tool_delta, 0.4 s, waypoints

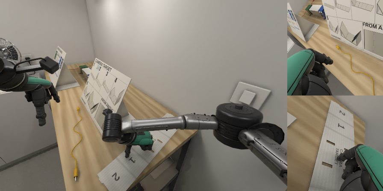R -4 442 315, -2 100 3, 82 0 57, 69, tips 13 -11 123, 15 103 124, 6 44 74, -10 40 66, -21 39 60. L -297 247 310, 0 100 0, 23 0 -97, 72, tips 15 12 123, 15 -106 124, 6 -44 75, -10 -40 66, -22 -39 59. Base. Camera 455, 2 51 86, 100 -3 0

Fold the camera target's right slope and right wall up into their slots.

R513499505500500520496t506503500i500496502m500500499r500500500l501500500 L500499501500500500499t500500500i500500500m500500500r500499500l500500500 B500500500
